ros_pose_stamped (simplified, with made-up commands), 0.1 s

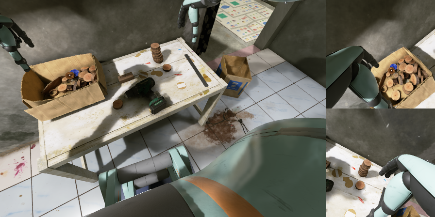R 563 -272 303, 1 3 -100, 100 2 1, 93, tips 15 -8 124, 23 98 126, 6 102 125, -10 40 66. L 576 236 321, 1 -1 -100, -100 -1 -1, 65, tips 15 8 124, 15 -101 125, 6 -43 74, -10 -40 66. Camera 110 -22 598, 50 -17 -85, -33 -95 0
right_pose: {position: {x: 0.5628, y: -0.2718, z: 0.3027}, orientation: {x: -0.702, y: -0.712, z: -0.012, w: 0.006}}
right_gripper: {position: 0.0932}
right_thumb: {thumb_x: 0.0151, thumb_y: -0.0081, thumb_z: 0.1240}
right_index: {index_x: 0.0231, index_y: 0.0980, index_z: 0.1255}
right_middle: {middle_x: 0.0061, middle_y: 0.1023, middle_z: 0.1253}
right_ring: {ring_x: -0.0101, ring_y: 0.0400, ring_z: 0.0664}
left_pose: {position: {x: 0.5760, y: 0.2357, z: 0.3211}, orientation: {x: -0.710, y: 0.704, z: -0.006, w: 0.001}}
left_gripper: {position: 0.0654}
left_thumb: {thumb_x: 0.0153, thumb_y: 0.0082, thumb_z: 0.1239}
left_index: {index_x: 0.0154, index_y: -0.1010, index_z: 0.1249}
left_middle: {middle_x: 0.0062, middle_y: -0.0434, middle_z: 0.0743}
left_ring: {ring_x: -0.0101, ring_y: -0.0399, ring_z: 0.0662}

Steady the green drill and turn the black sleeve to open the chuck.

right_pose: {position: {x: 0.5696, y: -0.2594, z: 0.2740}, orientation: {x: -0.681, y: -0.729, z: -0.055, w: 0.028}}
right_gripper: {position: 0.0753}
right_thumb: {thumb_x: 0.0151, thumb_y: 0.0019, thumb_z: 0.1240}
right_index: {index_x: 0.0241, index_y: 0.0880, index_z: 0.1255}
right_middle: {middle_x: 0.0061, middle_y: 0.0913, middle_z: 0.1253}
right_ring: {ring_x: -0.0101, ring_y: 0.0400, ring_z: 0.0663}
left_pose: {position: {x: 0.5750, y: 0.2088, z: 0.2932}, orientation: {x: -0.722, y: 0.691, z: -0.025, w: 0.001}}
left_gripper: {position: 0.0527}
left_thumb: {thumb_x: 0.0153, thumb_y: -0.0018, thumb_z: 0.1239}
left_index: {index_x: 0.0154, index_y: -0.0920, index_z: 0.1249}
left_middle: {middle_x: 0.0063, middle_y: -0.0434, middle_z: 0.0742}
left_ring: {ring_x: -0.0101, ring_y: -0.0396, ring_z: 0.0664}
